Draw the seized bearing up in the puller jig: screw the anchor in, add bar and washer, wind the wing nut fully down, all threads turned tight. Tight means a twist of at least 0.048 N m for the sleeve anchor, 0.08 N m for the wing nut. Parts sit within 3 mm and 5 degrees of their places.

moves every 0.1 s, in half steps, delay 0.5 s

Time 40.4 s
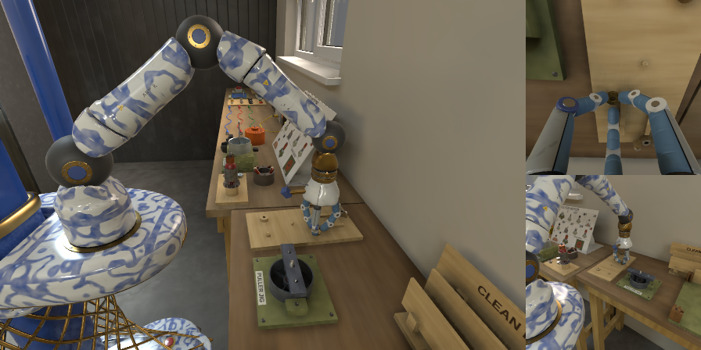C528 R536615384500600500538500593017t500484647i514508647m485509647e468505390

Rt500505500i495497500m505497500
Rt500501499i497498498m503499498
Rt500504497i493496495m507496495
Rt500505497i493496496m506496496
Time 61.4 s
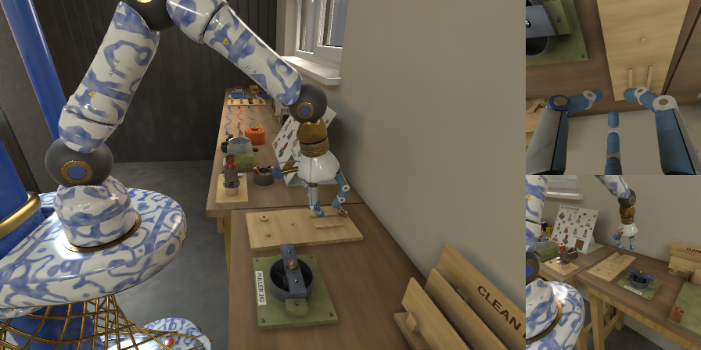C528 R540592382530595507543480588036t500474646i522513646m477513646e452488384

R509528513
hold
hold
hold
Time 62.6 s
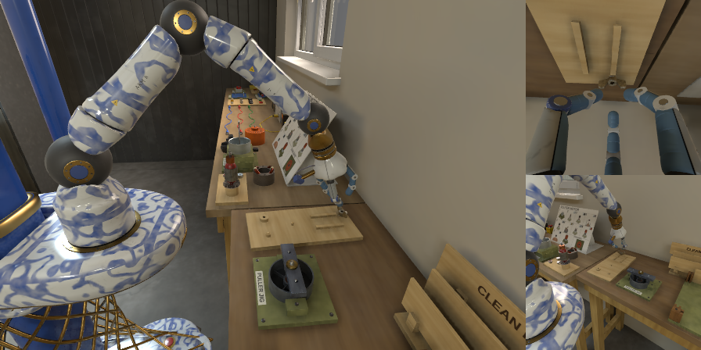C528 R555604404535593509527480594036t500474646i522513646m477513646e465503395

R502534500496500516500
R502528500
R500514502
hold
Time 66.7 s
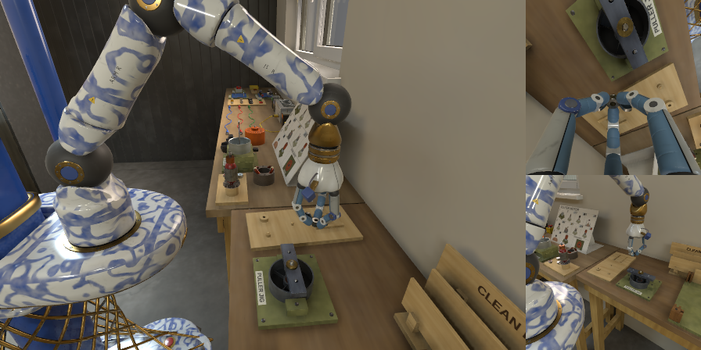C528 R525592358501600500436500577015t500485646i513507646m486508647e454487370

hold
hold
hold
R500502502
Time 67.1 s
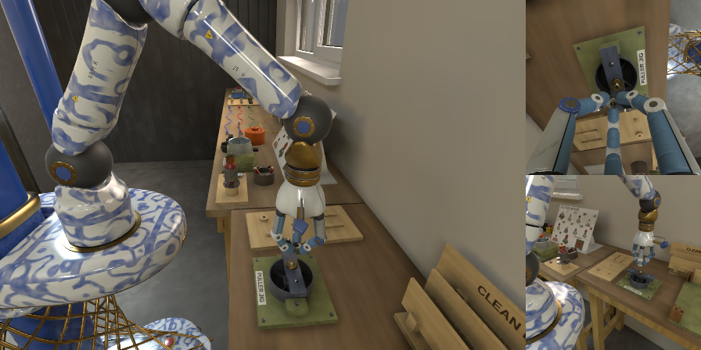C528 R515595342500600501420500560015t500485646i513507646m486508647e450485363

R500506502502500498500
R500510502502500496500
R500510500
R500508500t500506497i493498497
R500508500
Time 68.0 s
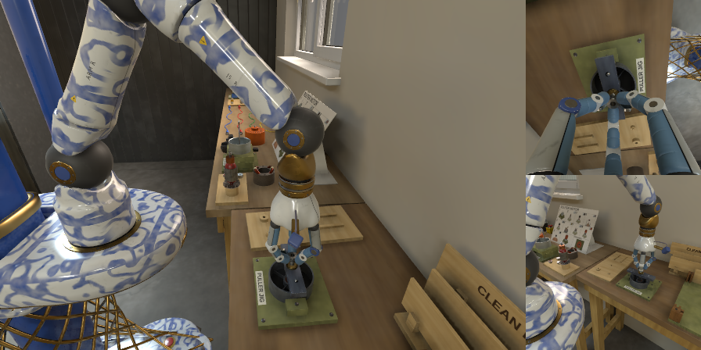C528 R514598341502600501419501559015t500485646i513507646m486508647e450485363

R500502500
R500498500
hold
hold
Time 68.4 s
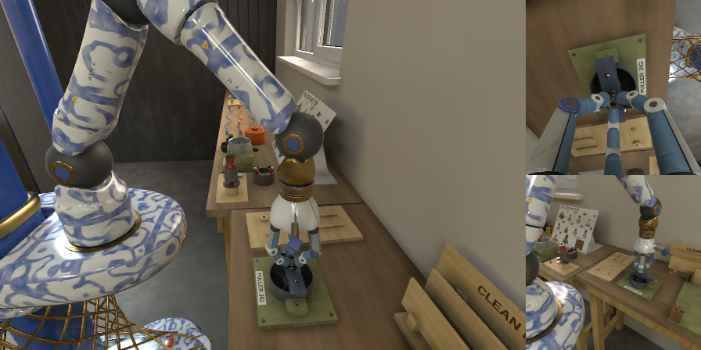C528 R514600341502600501419501559014t500485646i512507646m486508647e451486362

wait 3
R498498500500546500500
R498498500500592500500
R498500500500614500500
R498500502502616500500
R496498502502616502500e506504533
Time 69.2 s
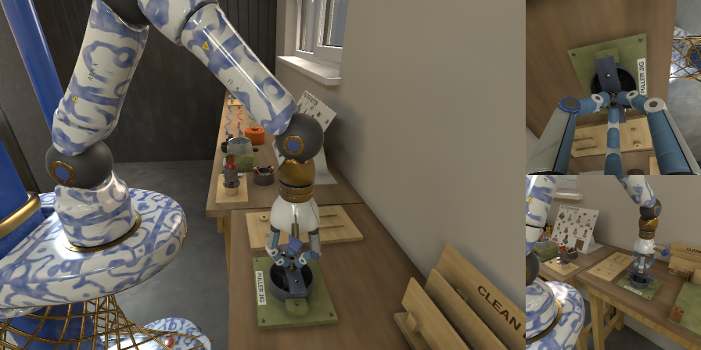C528 R514600341502600501419501559015t500485646i512507646m486508647e451486362

R498500502500614502500
R498500502500614502500
R498500502500616502500
R500500502500616502500e512512538
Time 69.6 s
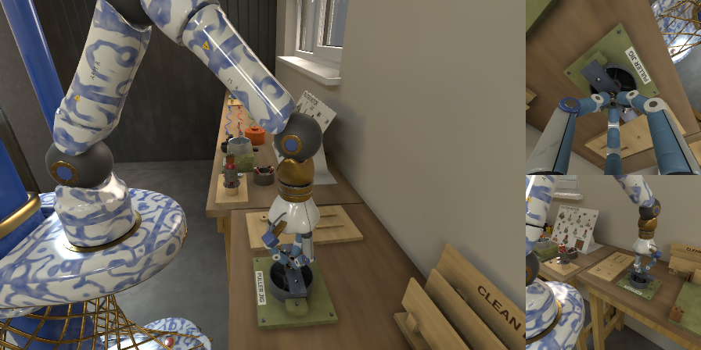C528 R514600341502600500470501596014t500485646i513507646m486509647e452486367

R500500502500614502500
R500500502500614502500i493499497m511493494
R500500502502614502500e514518536
R500500502502616502500
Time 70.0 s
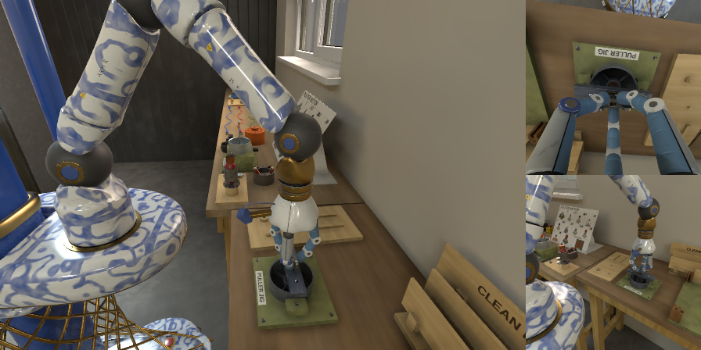C528 R514600342501600499551500586014t500486646i512507646m486509647e454488373

R502500502500616502500
R502500500500616502500
R502500500500616502500e516524536
R502500500500614502500
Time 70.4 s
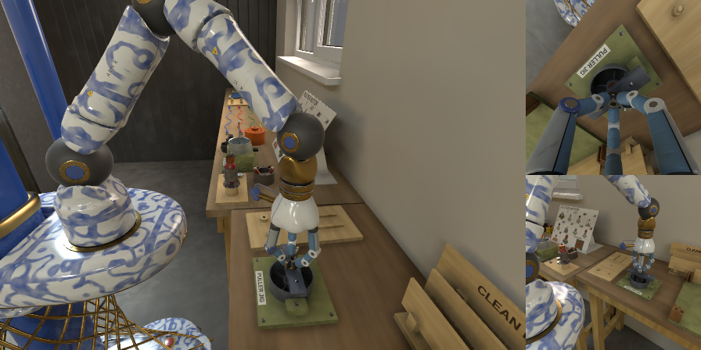C528 R514600342499600498598501520014t500486646i513507646m486509647e457491381

R502500498500614502500
R502500498502616500500e517528530
R502500498502616500500
R500500498500614502500
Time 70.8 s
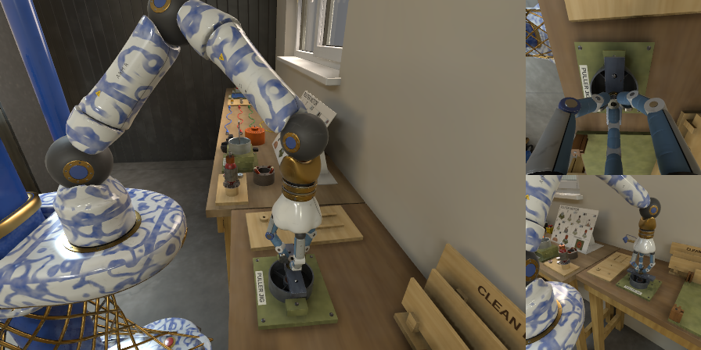C528 R514600342498600499580501440014t500486646i513507646m486509647e460496388

R500500496500614502500e515532528
R500500496502614502500t501504498
R500500496502614502500
R498500496500614502500e511532527
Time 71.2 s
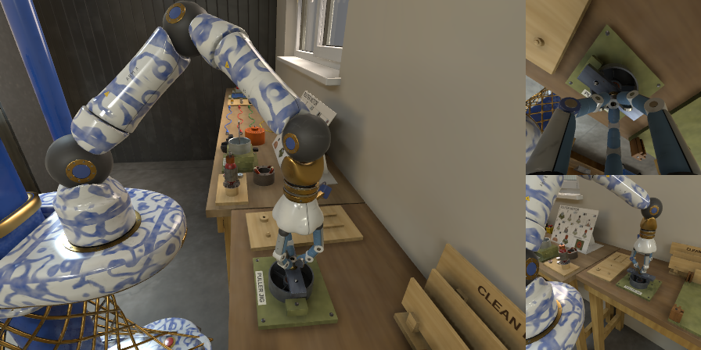C528 R514600342499600501508501400014t500486646i513507646m486509647e463501394

R498500498500608502500
R500498498500570502500
hold
R500500498
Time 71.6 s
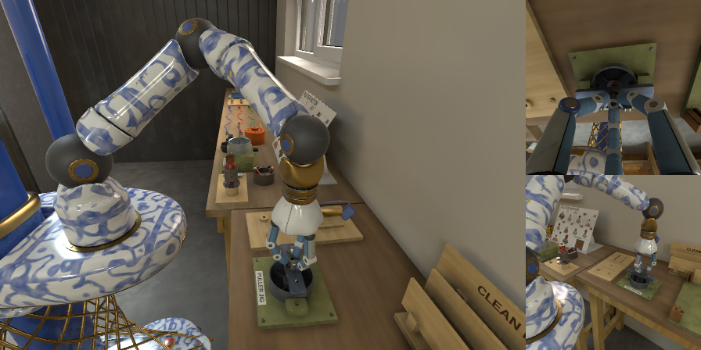C528 R514600341500600503432502427015t500485646i513507646m486509647e466507400

hold
Rt501503499i495499498m508494496
R500498498t500501500i498500500m503498499
R500494498t500499500i501500500m499500500
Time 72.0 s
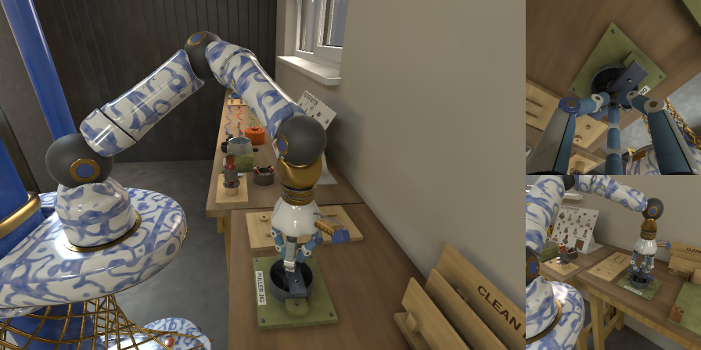C528 R514600341501600502402501480015t500485646i512507646m486509647e468512403

R500478498t500499500i501501500m499501500
R498462500500496498500t500498499i502501499m499501499
R500458500498480496500t500496500i504502500m498501499e482478500
R502462498497458494500t500491500i509505500m493504499e480474496
R509468495495430491500t500486501i513507501m489506500e477466487
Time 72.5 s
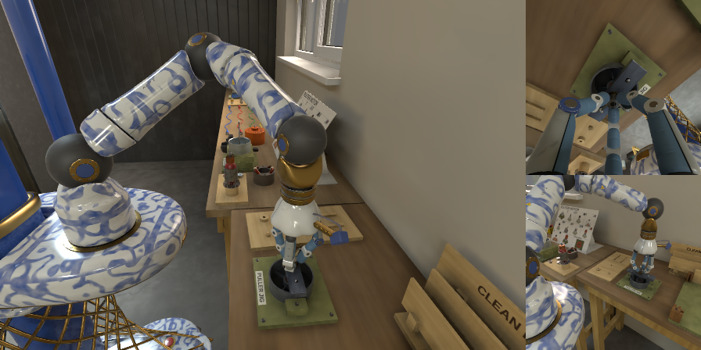C528 R514600341501600502402501480016t500485646i513507646m484509648e467511403

R513470491493410487500t500483500i515509500m485508500e472458477
R519478490490400485500t500482500i516510500m484509500e473458473
R521484488485398486500t500482500i517510500m484509500e475462471
R523490488483398486500t500482500i517510500m484509500e479466470
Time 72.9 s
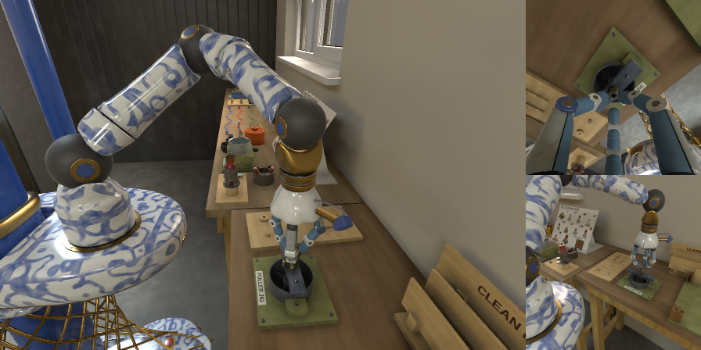C528 R514592340503600501406503466024t500480646i517509646m482511646e464507403

R523494488481398486500t500482500i517510500m484509500
R523496488477398487500t500482500i516509500m483509500
R523498488475398489500t500485500i516509500m483510500
R525498489473400489500t500483500i516509500m484510500
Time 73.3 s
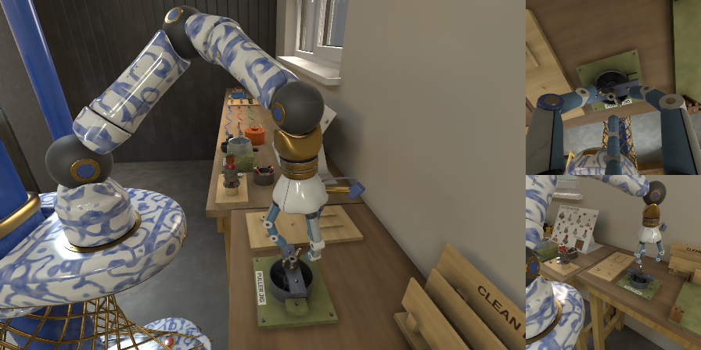C528 R518587338511599499450505413066t500458646i535520646m465521647e459498397

R525500489473400489500t500484500i515508500m485509499e490482467
R528500487469400491500t500489501i511506500m489506500
R530502485467404492500t500494501m494503500
R530502485469416493500t500496500
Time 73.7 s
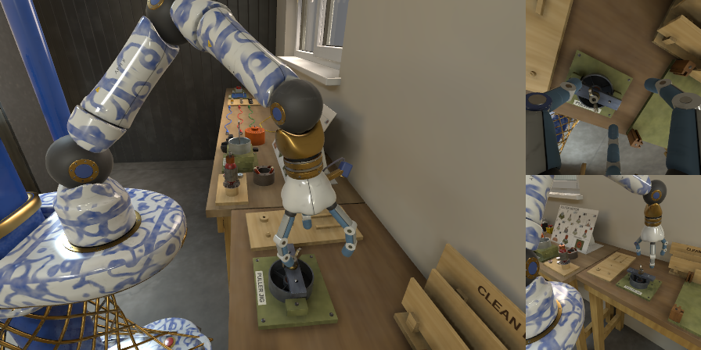C528 R524586336521598496522491403111t500436647i555532647m445532647e455492390

R528508487475432493500t500497499
R517520494484460496500t500499499
R506530497494484499500
R502522500
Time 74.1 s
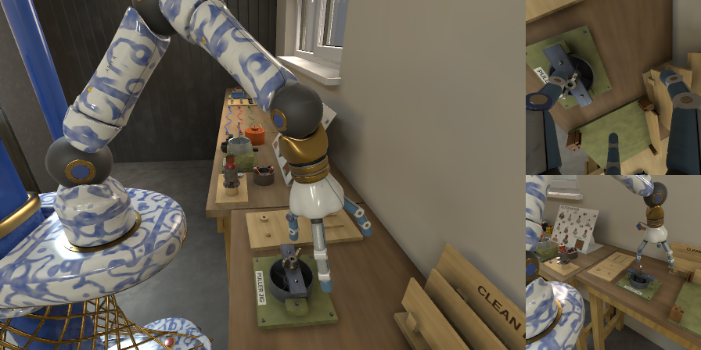C528 R530586333530595493579471446142t500420647i571540647m429541647e453489383

R500510500
hold
hold
R482500498
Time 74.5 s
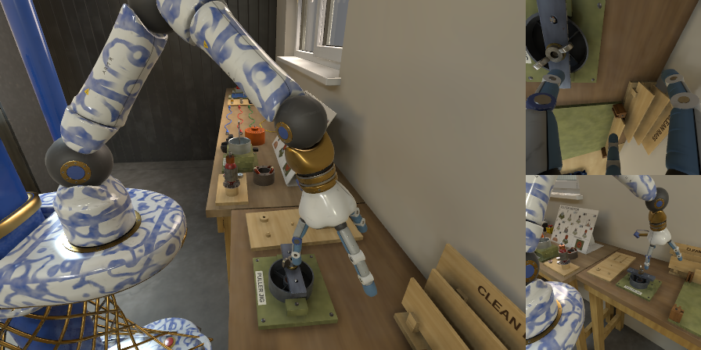C528 R534590331534594492591465478142t500418647i571541647m429541647e455489378

R466502498
R461500506
R470500517
R483500530
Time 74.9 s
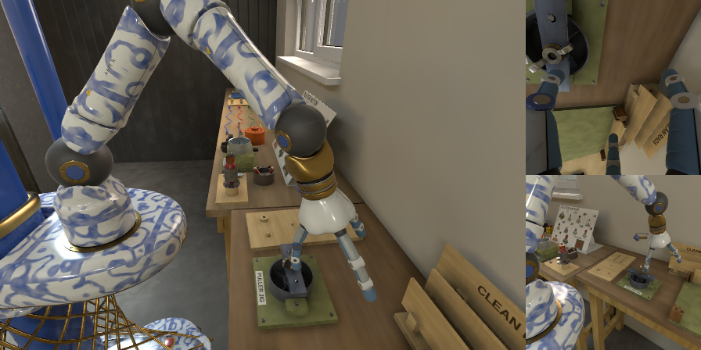C528 R534591331534594492591465478142t500418646i571541647m429541647e455490378

R494500538
R510500539
R522500537e509510527
R533500530e519516526
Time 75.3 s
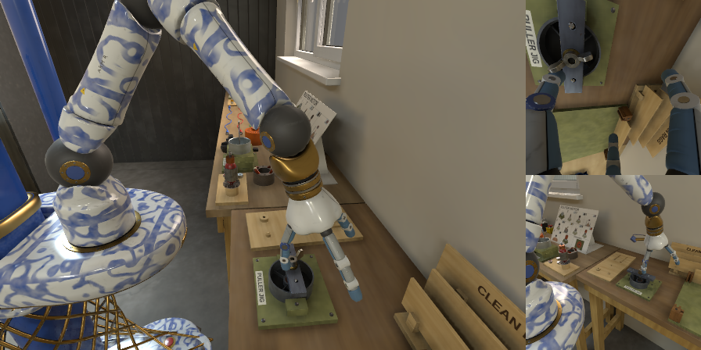C528 R527591333535593492591464478142t500418647i571541647m429541647e450486378

R538500520
R540500504
R535498490
R525498477
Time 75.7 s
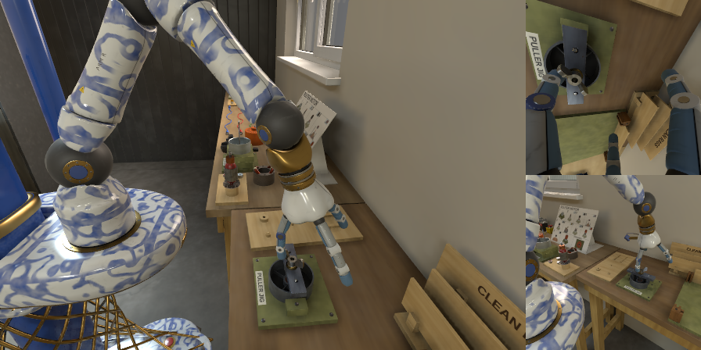C528 R529591340534594492591465478142t500418646i571541647m429541647e449486382

R514498467t500504502
R500498460
R486500458t500506503
R474500461t500505502
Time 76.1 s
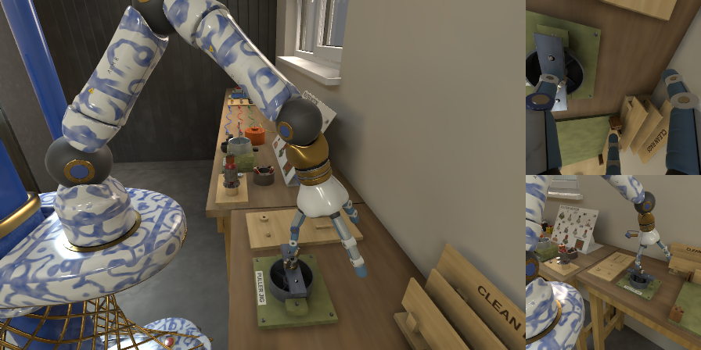C528 R536591342534594492591465478142t500415645i571541647m429541647e455490384

R463500466
R458500479t500498499
R456502493498496500500t500494498
R464502512t500493497
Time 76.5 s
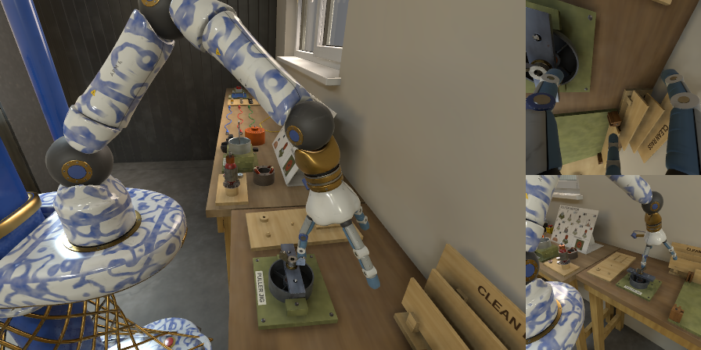C528 R537591335534594492591465477142t500418647i571541647m429541647e457491380

R473502525t500491497
R488500535t500491496
R499500542t500490496
R514500542t500492496e503508528
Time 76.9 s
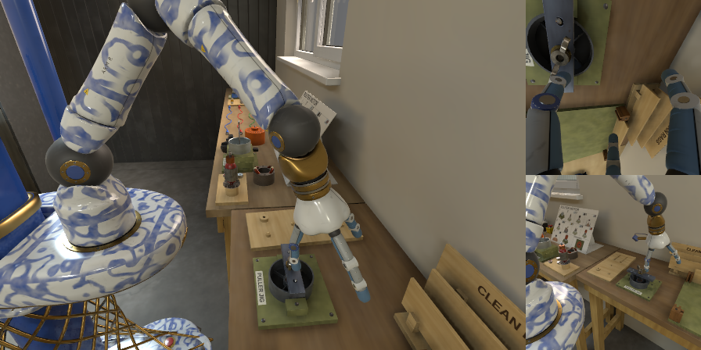C528 R530591331535593492591464477142t500425649i571541647m429541647e452487377

R526500537t500494497
R537498528
R540498516t500502501
R538498498t500505503
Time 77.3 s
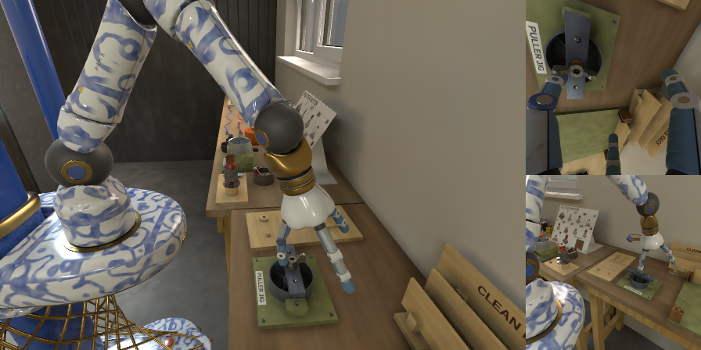C528 R527591337535593492591464479142t500419647i571541647m429541647e449485379

R534498486t500508504
R521500472t500511506
R508500463t500512506
R495500455t500513506
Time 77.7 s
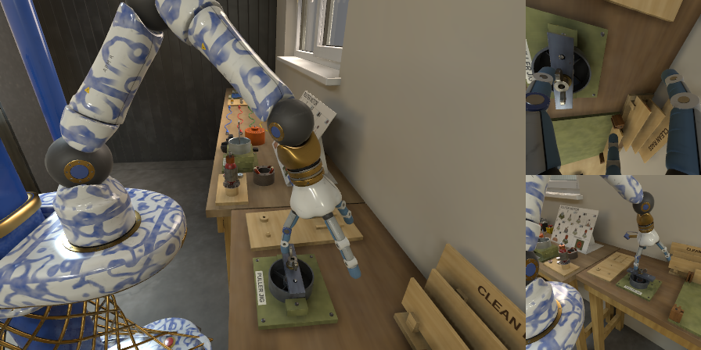C528 R533591343534594492591465479142t500409642i571541647m429541647e452489384

R483500456t500512504
R468500464
R459500473
R459500488t500496499
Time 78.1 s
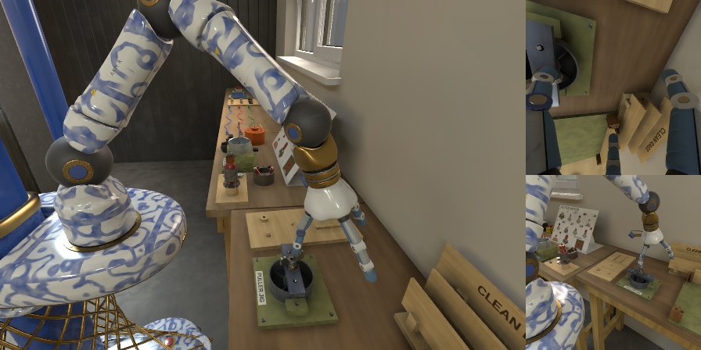C528 R538591338534594492591465478142t500413645i571541647m429541647e456491382

R461502504t500492498
R468502521t500489497
R478502532t500488496
R496500540t500488495
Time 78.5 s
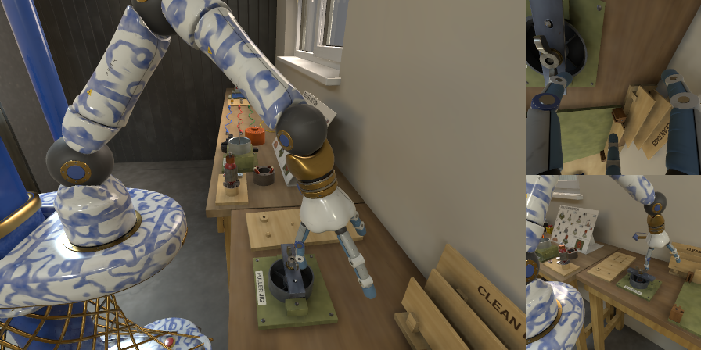C528 R532591331535593492591464477141t500429650i571541647m429541647e454488378

R510500541t500490495e501506528
R522500539t500491496
R533500534
R538498520
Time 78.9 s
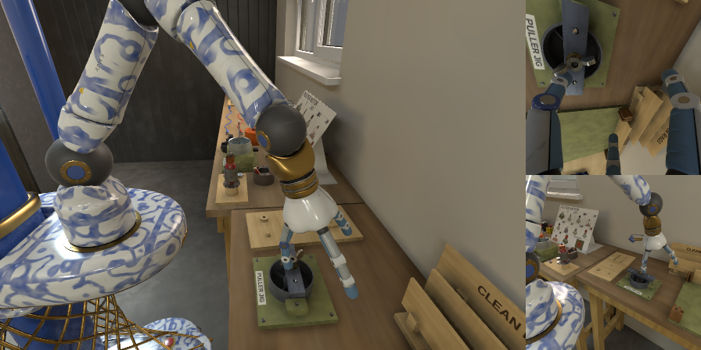C528 R527591334535593492591464478142t500424649i571541647m429541647e449485378

R540498506t500503501
R535498490t500507503
R529498477t500511505
R514498465t500512505
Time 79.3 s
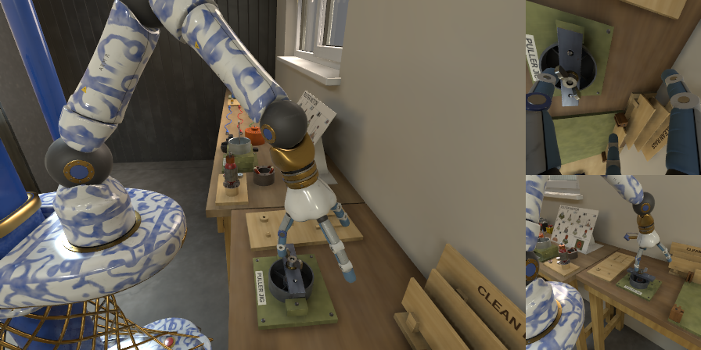C528 R531591342535593492591464479142t500411643i571541647m429541647e450487383

R501498458t500513506
R487500456t500512505
R474500461t500509504
R463500470
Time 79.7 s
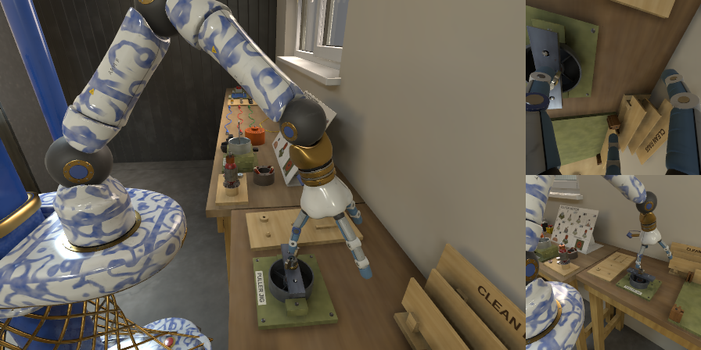C528 R537591341534594492591465478142t500409642i571541647m429541647e455491383

R458500481
R458502497t500494498
R464502512t500491497
R475502527t500489496
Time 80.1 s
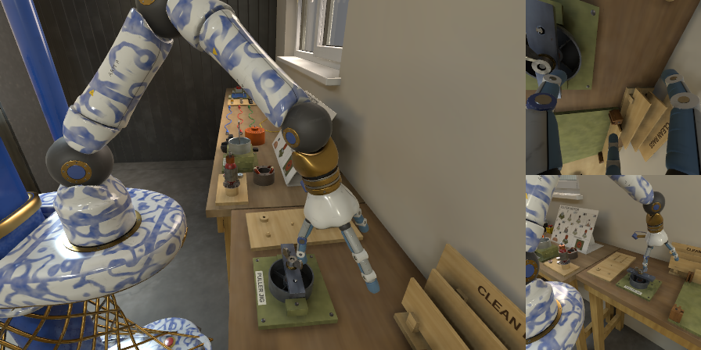C528 R535591333535594492591465477142t500425649i571541647m429541647e456490379

R488500535t500488496
R506500539t500488495
R518500536t500490496e507510527
R515500526t500493497
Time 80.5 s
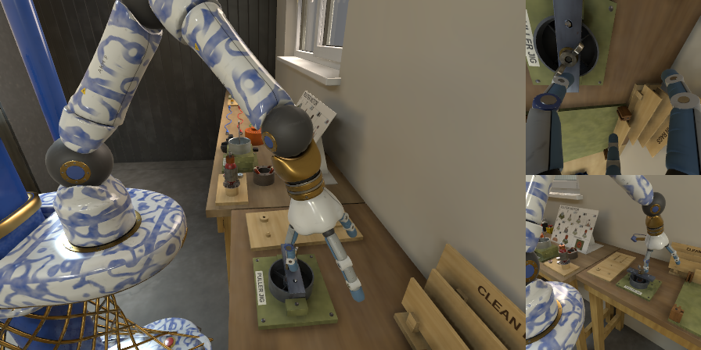C528 R528591332535593492591464478142t500428650i571541647m429541647e450486377

Rt500496498
Rt500501500
Rt500503501
Rt500504502
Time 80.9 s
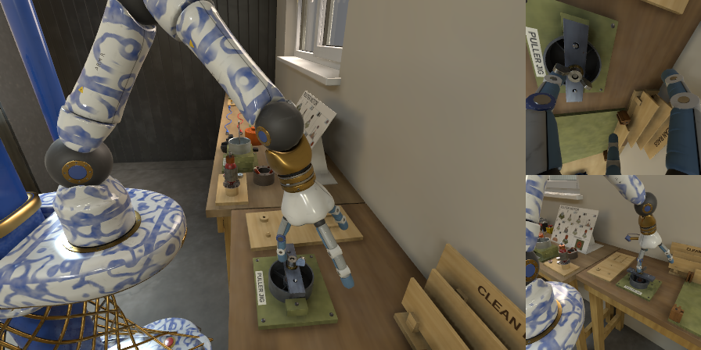C528 R528591338535593491591464479142t500416646i571541647m429541647e449486381

Rt500505503
Rt500506503
R508500505t500506503
R521500512t500507503
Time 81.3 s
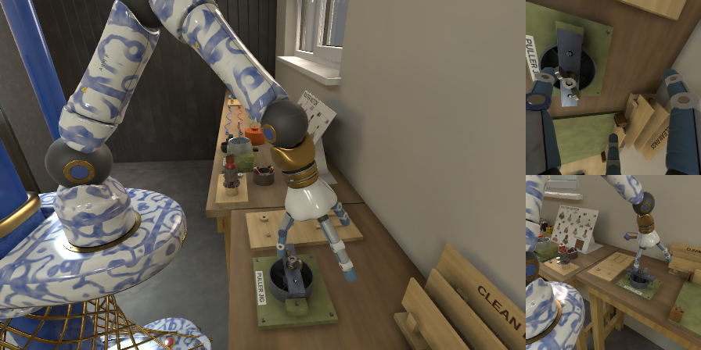C528 R529591340535593492591464479142t500412643i571541647m429541647e449486382

R534500516t500508503
R541498509t500509503
R537498494
R529498477t500509504
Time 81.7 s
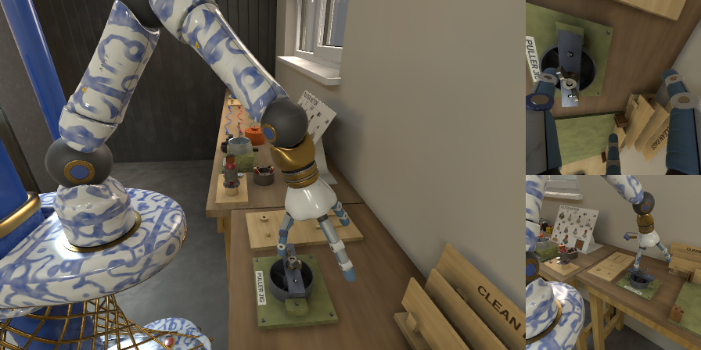C528 R529591341534594492591465479142t500413645i571541647m429541647e450487382

R518500466t500510504
R503500458
R488500459t500507502
R474498461t500504501
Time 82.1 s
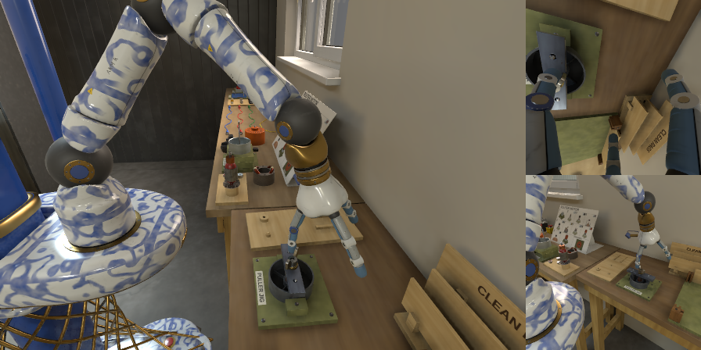C528 R536591342534594492591465479142t500414645i571541647m429541647e454490384

R465500468t500501500
R460500480t500497499
R458502497t500493498
R464502512t500491497
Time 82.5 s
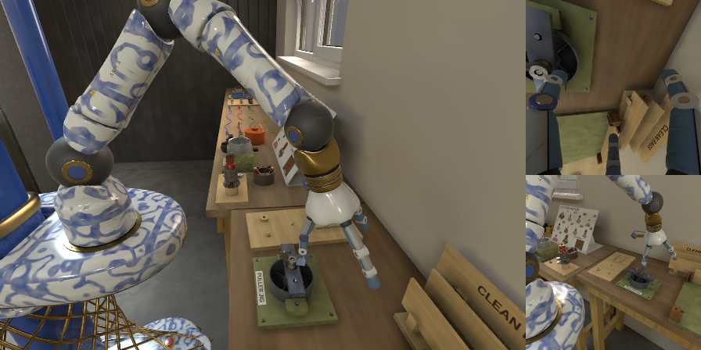C528 R537592335534594492591465478142t500423648i571541647m429541647e456491380

R475500525t500489497
R488502535t500488496
R499500542t500488496e495500526
R516500542t500491496
